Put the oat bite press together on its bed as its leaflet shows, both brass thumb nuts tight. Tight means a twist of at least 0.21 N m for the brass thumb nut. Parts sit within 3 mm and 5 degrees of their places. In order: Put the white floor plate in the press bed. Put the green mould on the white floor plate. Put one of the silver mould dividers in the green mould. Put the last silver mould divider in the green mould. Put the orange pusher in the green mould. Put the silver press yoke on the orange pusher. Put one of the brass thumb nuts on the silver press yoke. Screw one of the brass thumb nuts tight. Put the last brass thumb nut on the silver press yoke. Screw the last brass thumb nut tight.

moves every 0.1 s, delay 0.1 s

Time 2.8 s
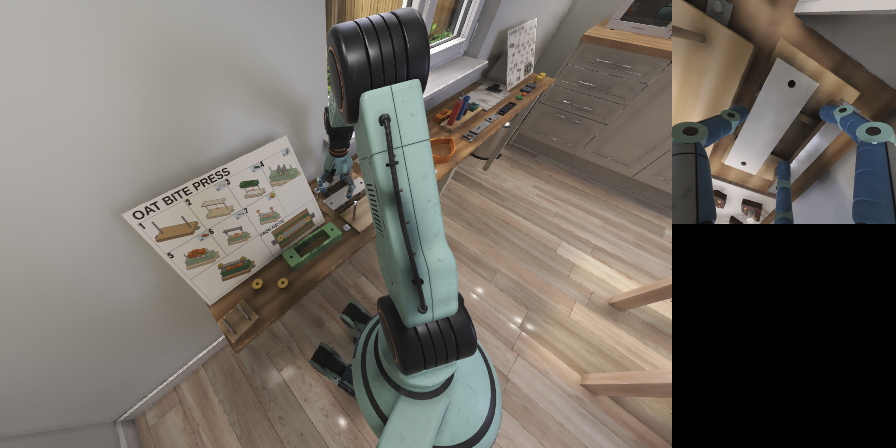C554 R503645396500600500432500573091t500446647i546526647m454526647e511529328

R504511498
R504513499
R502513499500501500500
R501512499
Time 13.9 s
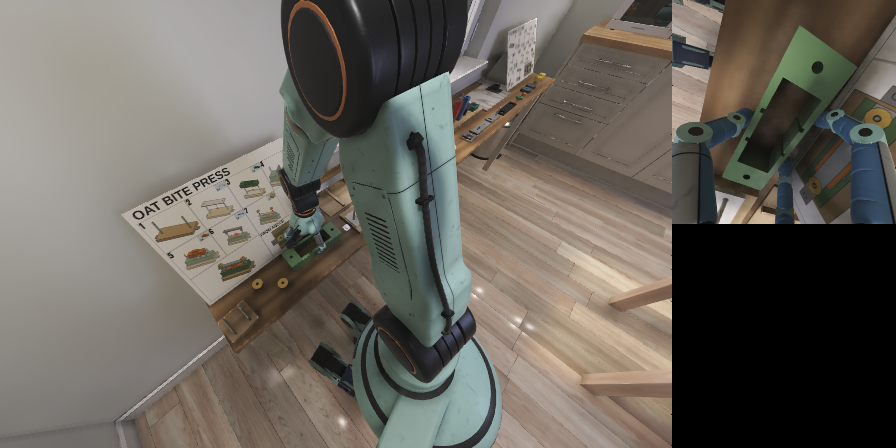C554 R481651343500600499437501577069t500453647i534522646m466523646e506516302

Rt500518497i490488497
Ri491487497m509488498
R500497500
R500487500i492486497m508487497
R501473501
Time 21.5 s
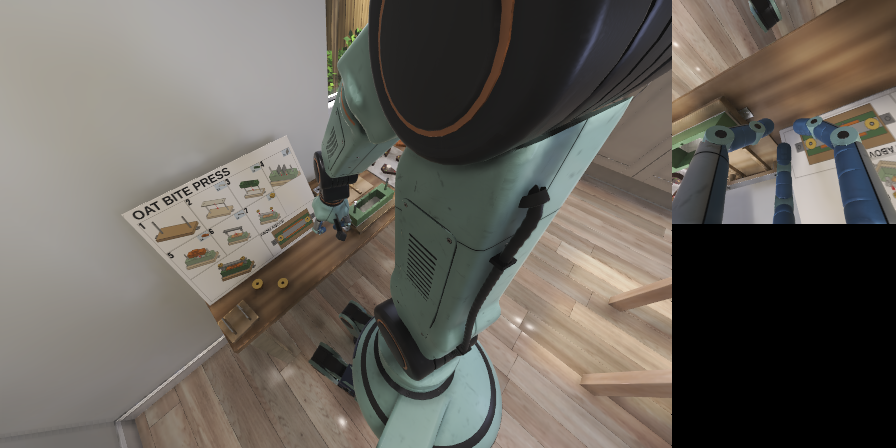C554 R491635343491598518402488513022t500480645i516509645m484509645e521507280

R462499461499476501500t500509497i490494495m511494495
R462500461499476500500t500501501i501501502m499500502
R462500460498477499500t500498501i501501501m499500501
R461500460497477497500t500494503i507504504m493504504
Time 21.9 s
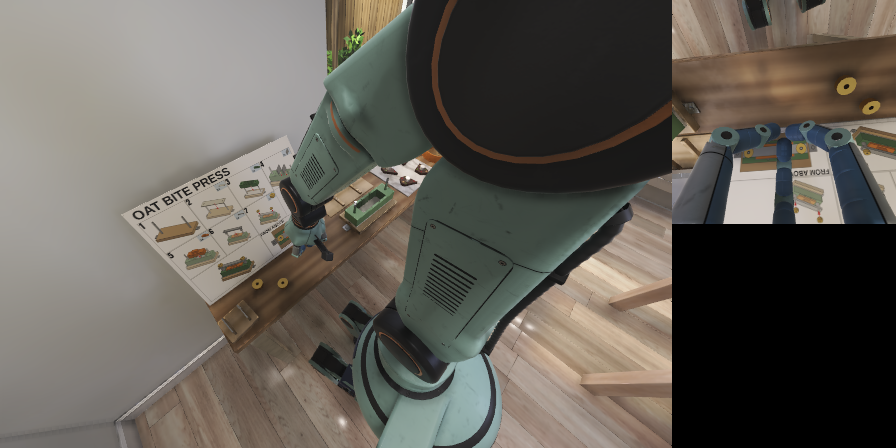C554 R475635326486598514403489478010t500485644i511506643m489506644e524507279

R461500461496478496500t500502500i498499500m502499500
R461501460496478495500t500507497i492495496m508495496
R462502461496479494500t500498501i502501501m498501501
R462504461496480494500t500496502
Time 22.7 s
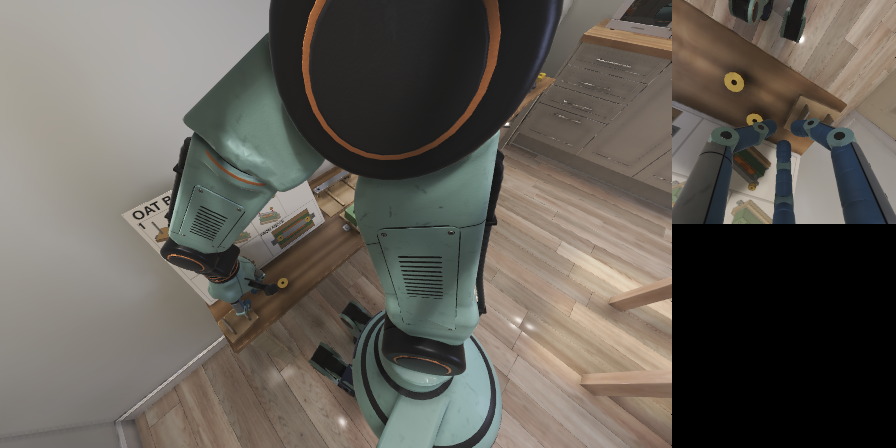C554 R443638293499600500431500428020t500482647i515509646m485509646e503513285

R492510492499496499500
hold
hold
hold
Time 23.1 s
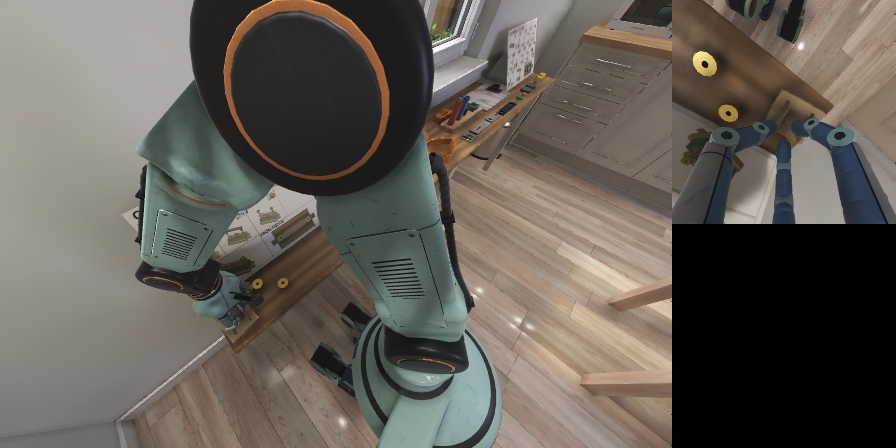C554 R440641289501600500435500424020t500482647i516509646m484509646e499514285

hold
R500506501
R501513501
R501515501
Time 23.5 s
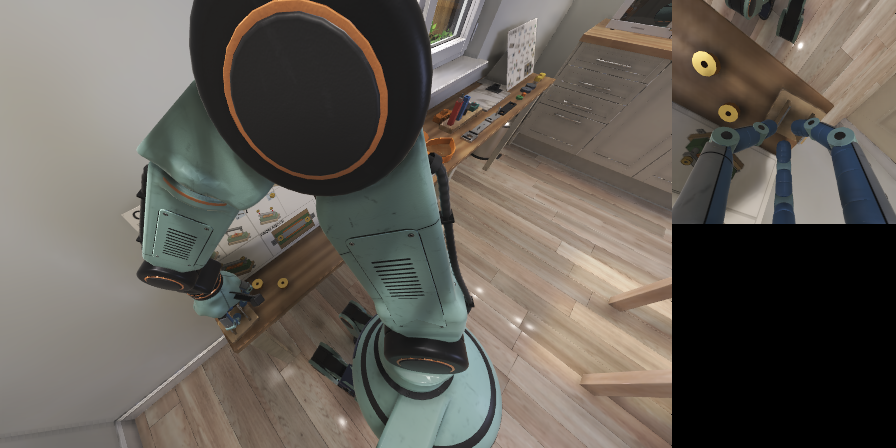C554 R440643290500600499435500424020t500482647i516509646m484509646e497515286

R500513500
R501512500
R500511500
R500507500
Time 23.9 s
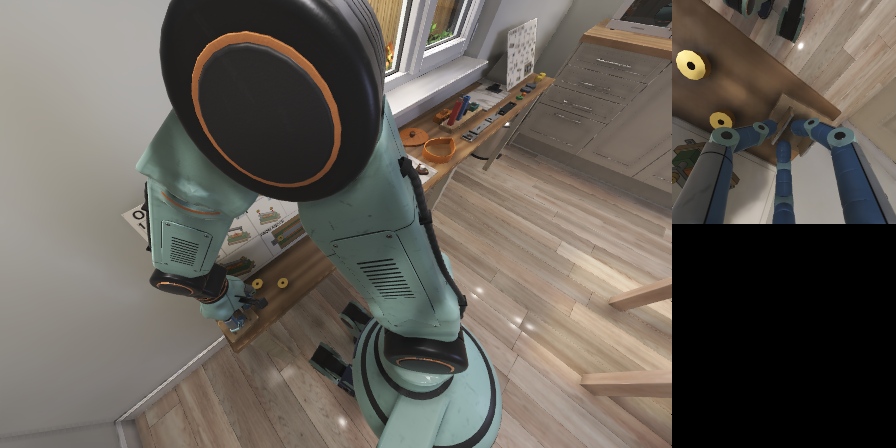C554 R440649290500600499435500424020t500482647i516509646m484509646e493517286

hold
hold
hold
Rt500505500i497498501m504498501
hold
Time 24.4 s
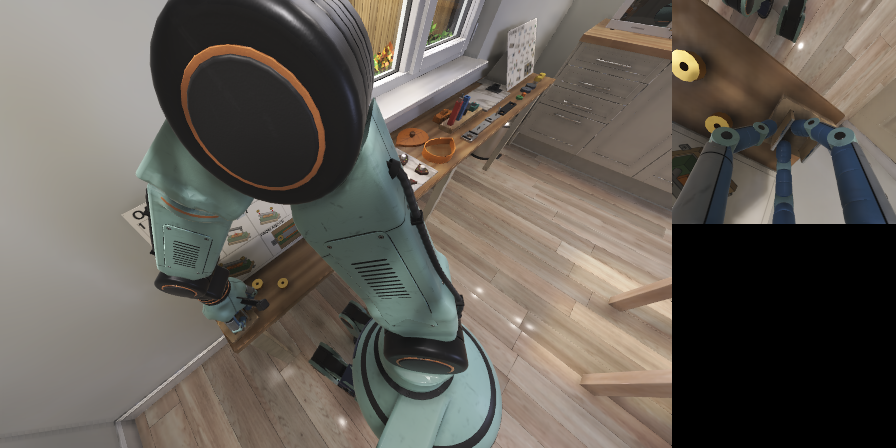C554 R440650290500600499435500424020t500482647i516509646m484509646e493518286

Rt500505500i496498500m504498500
Rt500505500i495497500m506497500
Rt500505500i495497500
Rt500503500i495497500m505497500
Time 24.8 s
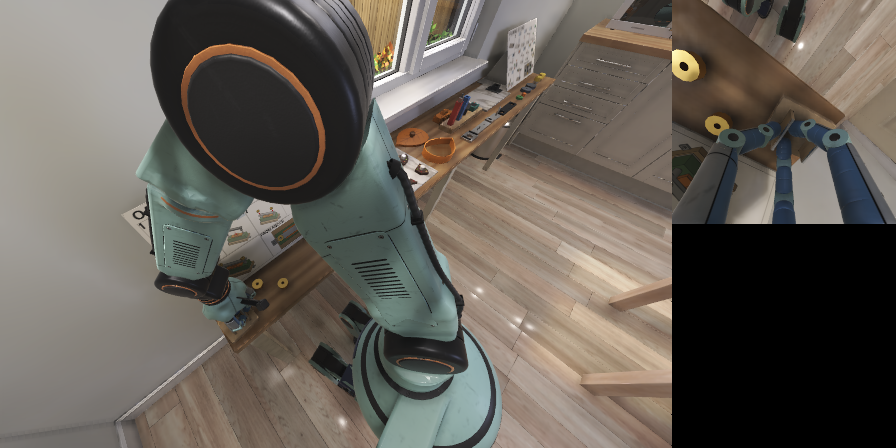C554 R440650290500600499435500424009t500488647i511507647m489507647e493518286

Rt500500499i494496499m500499499
Ri494496499
Rt500506497i496497497m505496497
Rt500510496i495496496m510494495
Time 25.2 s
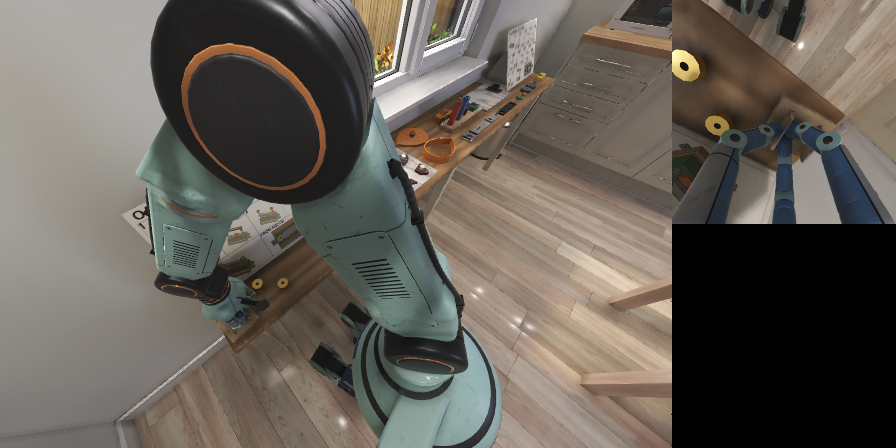C554 R440650290500600499435500424005t500487647i506505648m491506647e493518286

Rt500513494i492494493m513492493
Rt500511495i491493494m511492494
Ri491492494m509492494
Rm508491494
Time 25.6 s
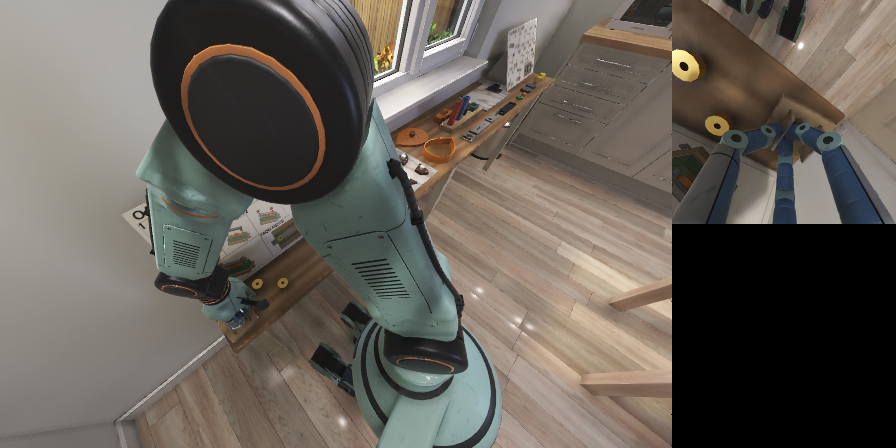C554 R440650290500600499435500424002t500490647i506505646m494505646e493518286

hold
hold
R500488500
R501474501
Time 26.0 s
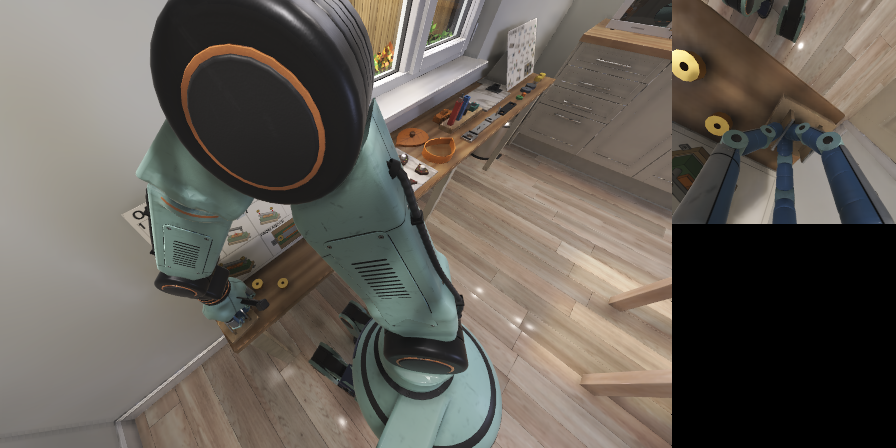C554 R441650290501600499435500424001t500490647i506505646m494505646e494517286

R505462505i492492494m508491494
R510456510500501499500
R517458518
R524464524500501500500
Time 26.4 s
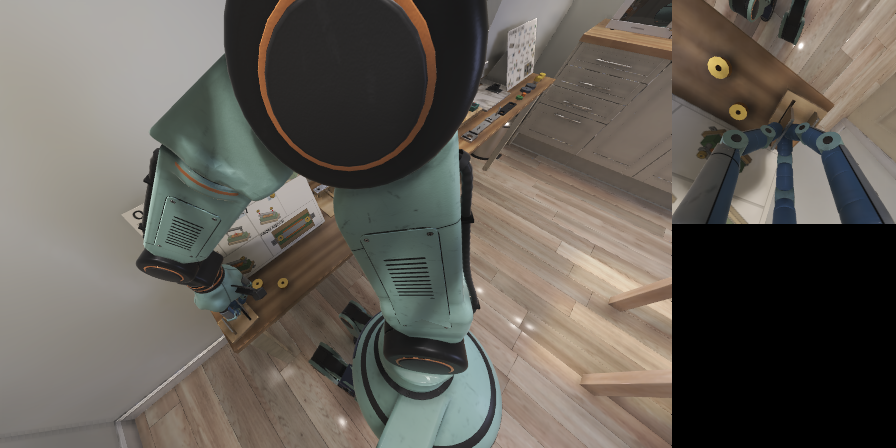C554 R443632293500600499434500425001t500490647i506505646m494505646e510511284

R529471530500501500500
R533477533500502499500i493492495m508490494
R534482535
R535486536501501499500
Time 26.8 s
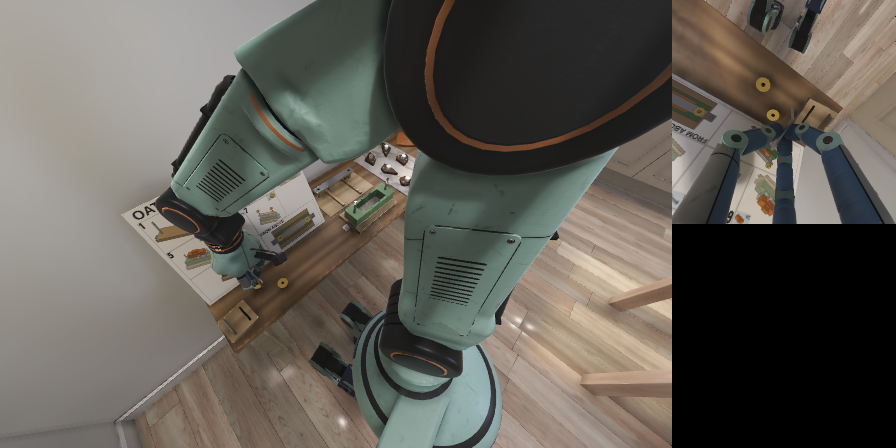C554 R456620306500600499432499426001t500489647i507505646m494504646e524507280

R536490536501501499500
R537492537501502499500
R537494538
R536496538501501499500
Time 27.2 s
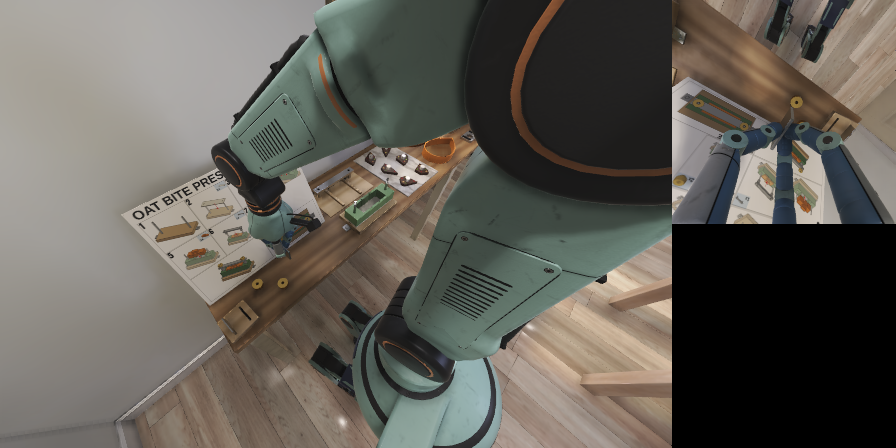C554 R472616322499600499431498428001t500489647i507504646m494504646e529506275

R536498537501501499500
R537499538501502499500i494492495m507490494
R538499538
R538500538501501499500
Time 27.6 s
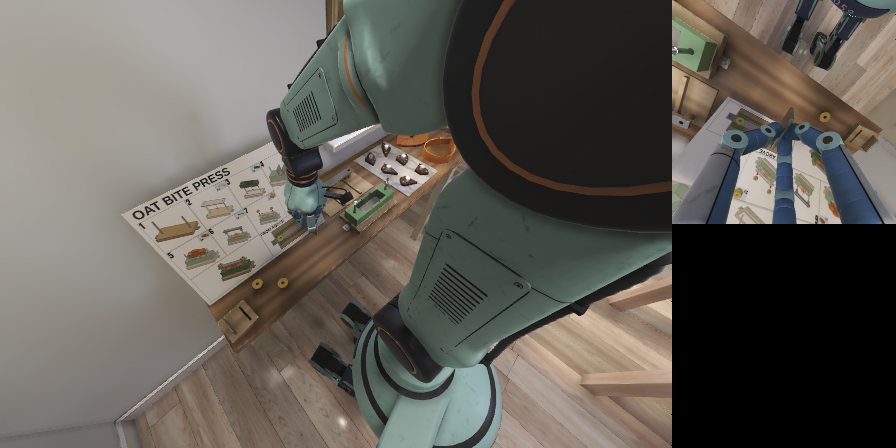C554 R488615338499600499430498429001t500489647i507504646m494504646e525507274

R537502538501502499500
R537504538
R537506537
R537508538501501499500i495492495m506490494
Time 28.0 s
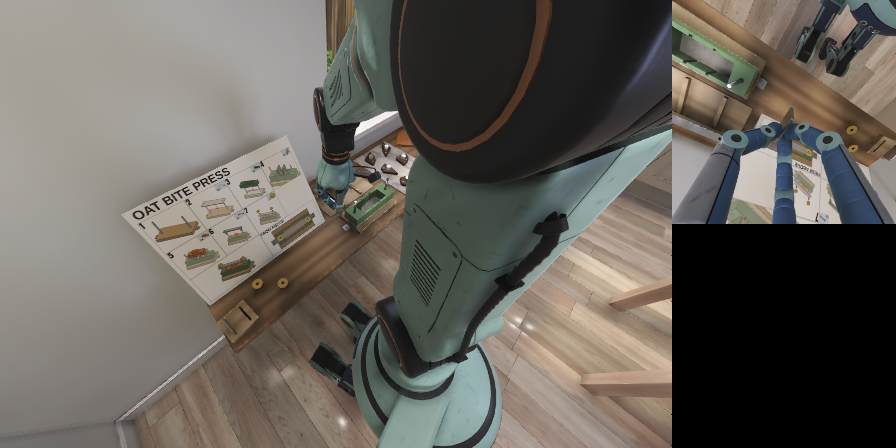C554 R504615354498600499428498430001t500489647i507504646m494504646e520508283

R536512537501502499500
R536516536
R532524533
R527531528501501499500
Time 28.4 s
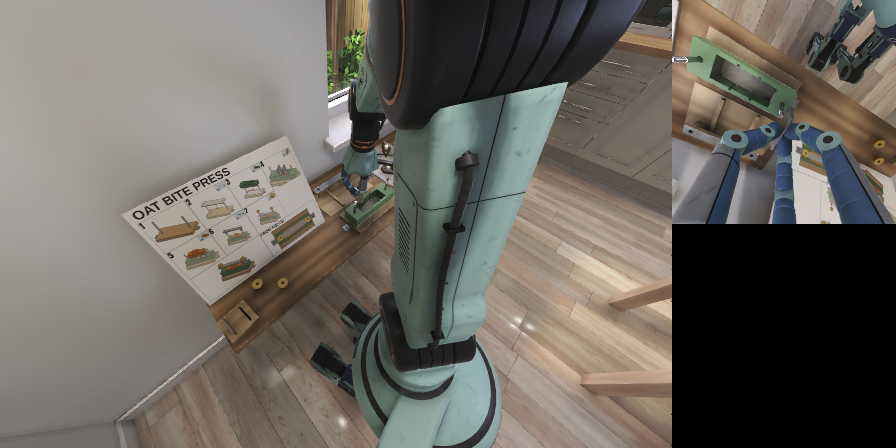C554 R519621369498600499427498432001t500489647i507504646m494504646e519512299

R517531518
R508526508
R503516502
hold
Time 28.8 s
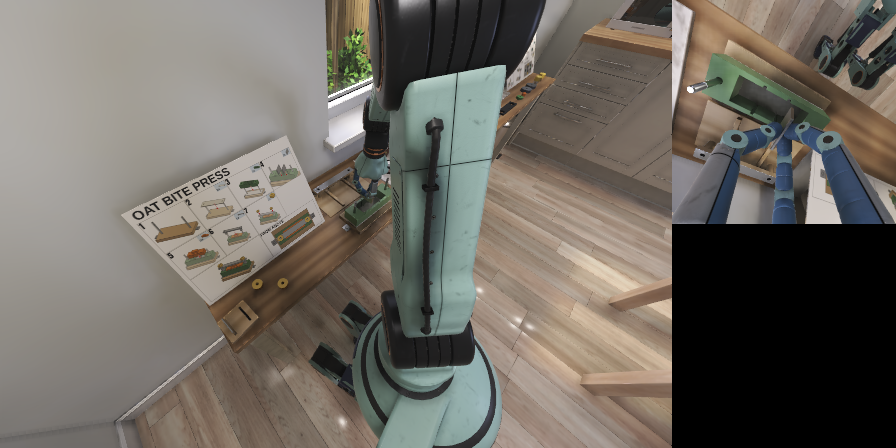C554 R525633376499600499427499432001t500489647i507504646m494504646e520515309

hold
hold
hold
R500501500501501499500
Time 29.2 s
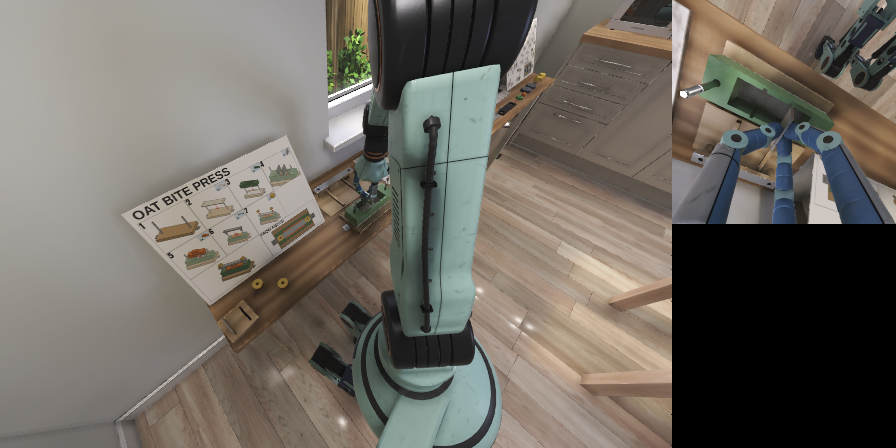C554 R525633376499600500427499432001t500489647i507504646m494504646e520515309

R500501500502501498500
R500502500503500498500
R500502499503500498500
R500503499502500498500t501512494i495492496m505490495
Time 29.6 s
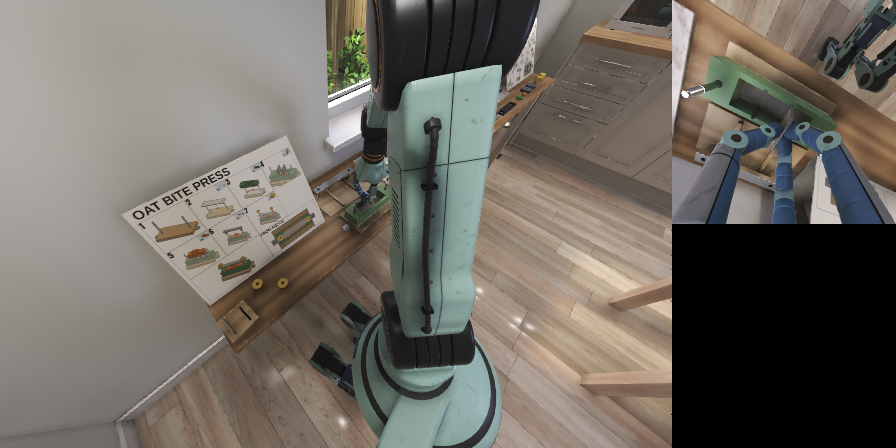C554 R526634376502600504426504433001t500489647i507504646m494504646e519515307

R499504499502500499500
R499505500
R500505500
R500505500
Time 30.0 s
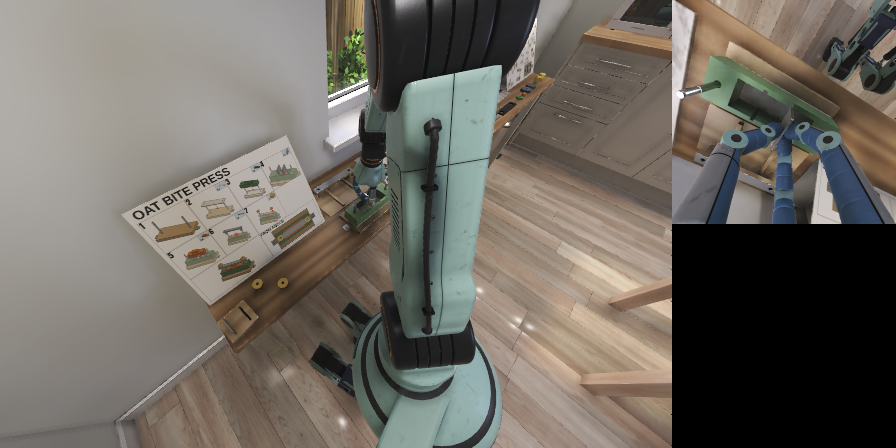C554 R525636376503600505426506433001t500489647i507504646m494504646e519515308

R500505500
R500505500
R500506499
R500506499
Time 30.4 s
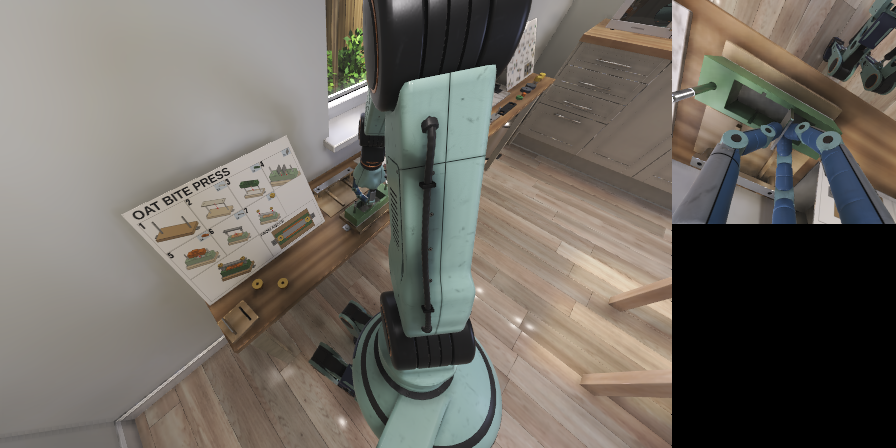C554 R525638375503600505426506433001t500489647i507504646m494504646e519515309

R500505500
R500505500
R500505500
R500505500
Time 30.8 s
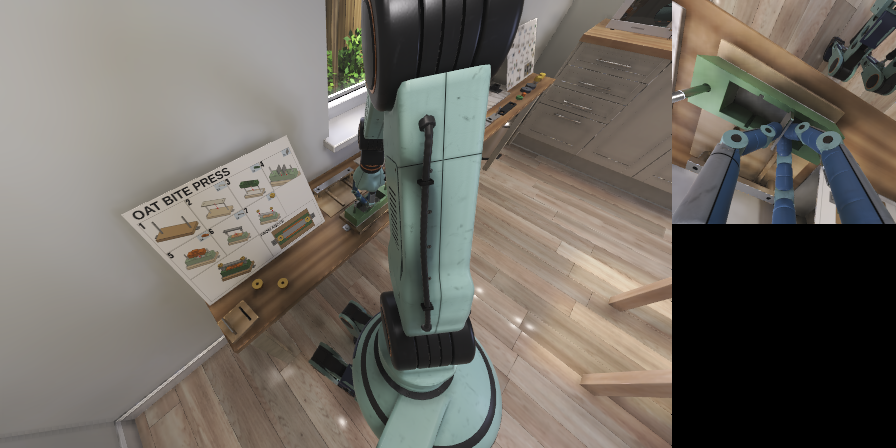C554 R525641375503600505426506433001t500489647i507504646m494504646e519516311

R500506500
R500506500
R500505500
R500504500
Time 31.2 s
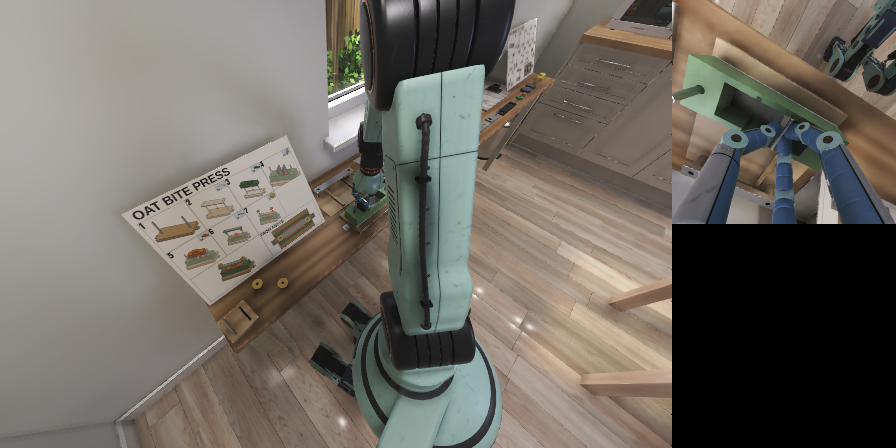C554 R525643375503600505426506433001t500489647i507504646m494504646e519517312

hold
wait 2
R500499500t500506497i497496498m502495498
Rt500499500i499500500m501500500
R500499500t500498500i502501500m498501500
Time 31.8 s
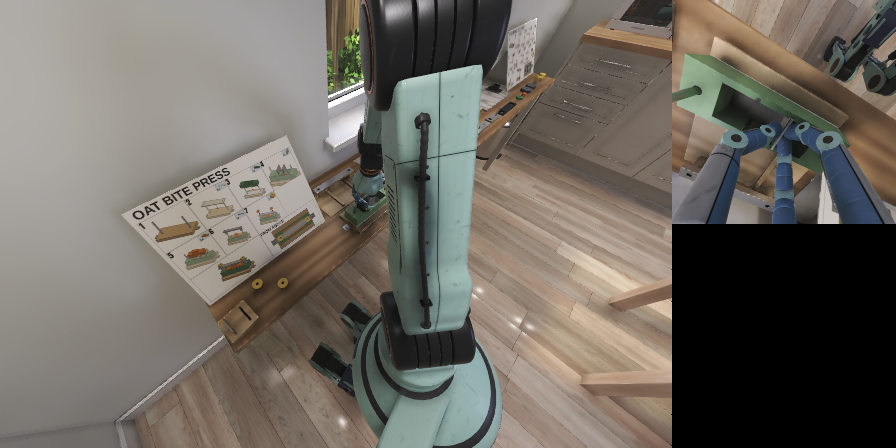C554 R525643375503600505426506433002t500489647i507504646m494504646e519517312

R500497500t500496500i504502500m496502500
R500487500t500493499i508504499m492504499
R499475498501500500500i507504500m492504500
R491467490503500500500t500497499
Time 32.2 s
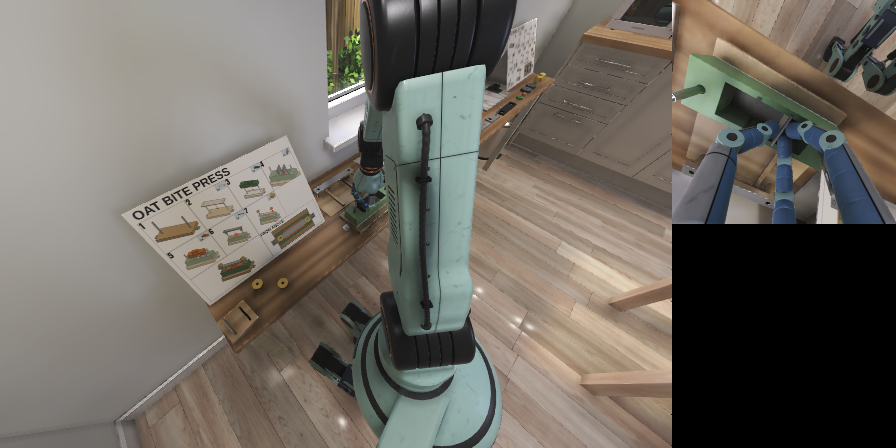C554 R525639375503600506426506433013t500483647i512507646m489507646e519515308

R481466480504499501500
R472474471504499502500t500501500
R467484465505499503500
R465493463505498504500t500501500
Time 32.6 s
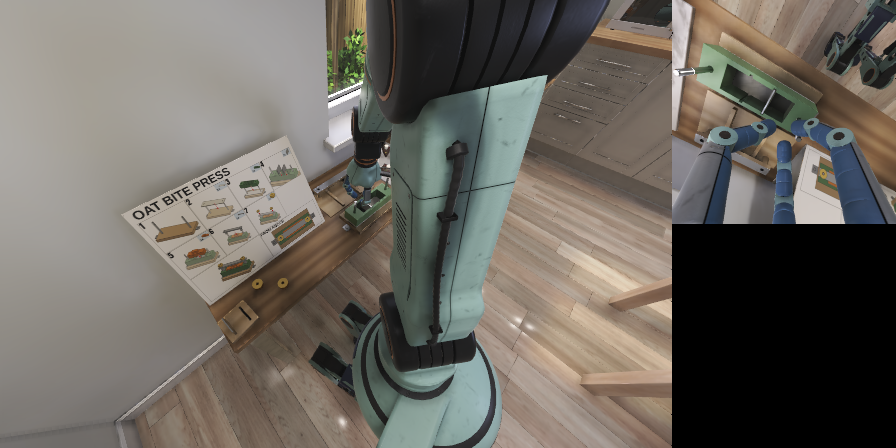C554 R516627366501599512427509433020t500481647i515509646m485509646e519509288

R464497463504498504500
R463499462503498505500
R464500462503498506500
R463500462501498506500
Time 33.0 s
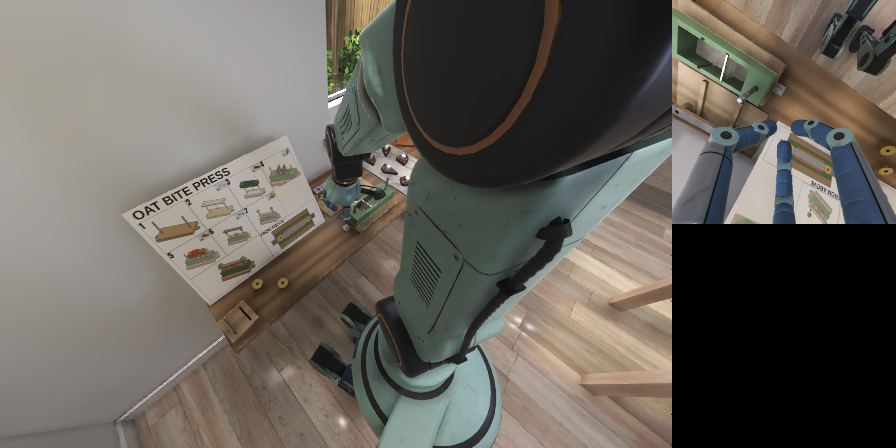C554 R500625350495598519428510431020t500482646i515509646m484509646e524507273

R463500463498498505500
R463501462497498504500
R463501463497498504500
R463501463496498504500
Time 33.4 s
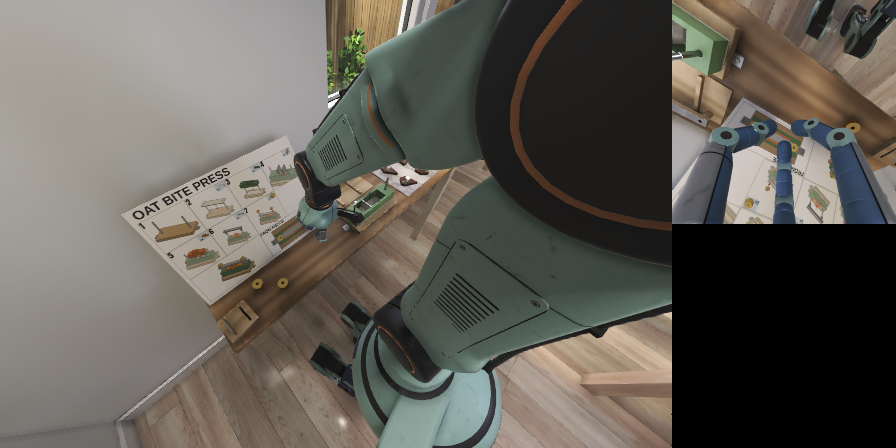C554 R484625333489598519429506429020t500482646i515509646m484509646e531506270

R463502462496498504500
R462503462496498504500
R462503462495498503500
R462504463494498500500
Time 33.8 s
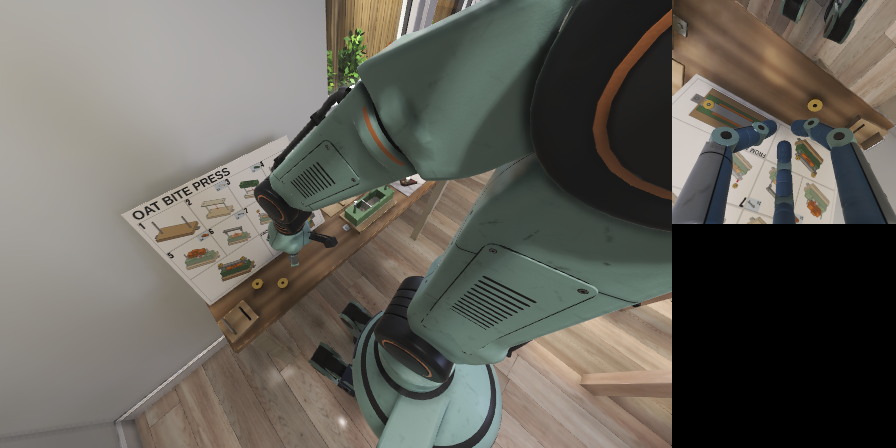C554 R468626317484598514431499428020t500482646i515509646m484509646e532506275

R462505462493497498500
R462506462493498497500
R462508463494498496500
R463511463495498495500
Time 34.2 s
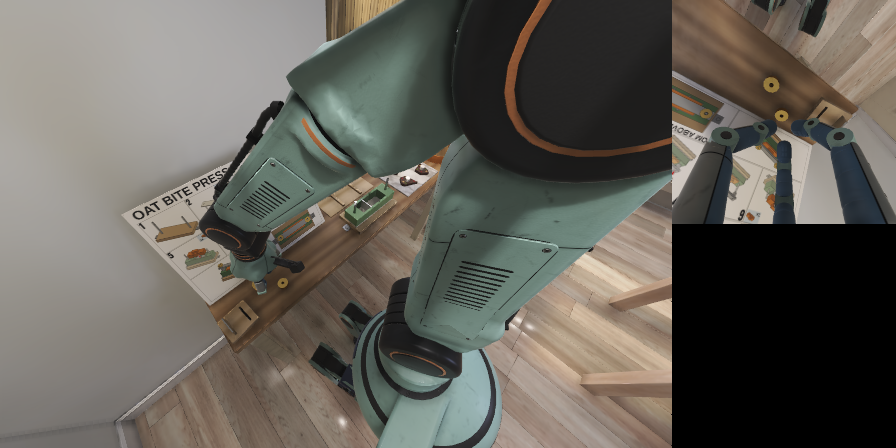C554 R452628301488599506433496426020t500482646i515509646m484509646e520508282

R463514463495499494500
R465519465496499494500
R469525469497499495500
R479527479498499496500
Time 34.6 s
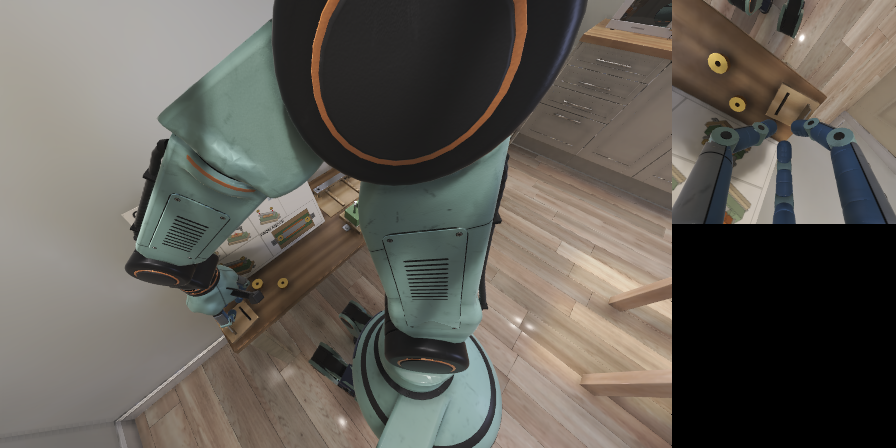C554 R437635285498600501434499425020t500482646i515509646m484509646e500514284

R490525490
R497515496499499500500
R499505499
hold
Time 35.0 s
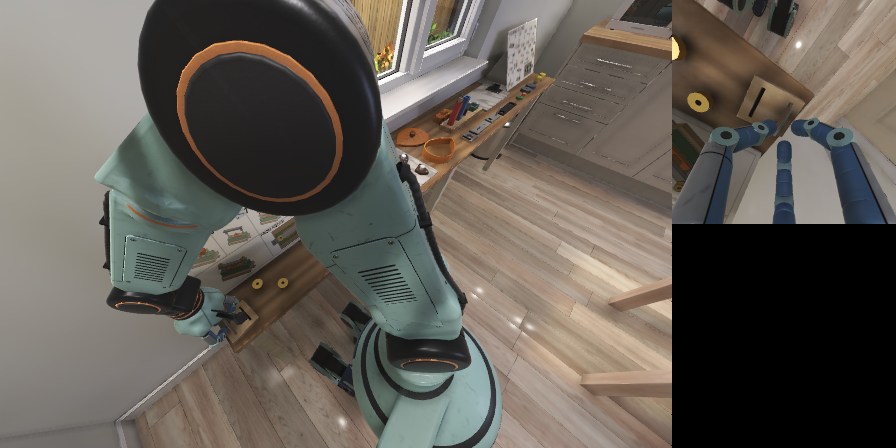C554 R433643281501600499435500424020t500482646i515509646m484509646e493517283

hold
hold
R500507500
R500514500
R499516500
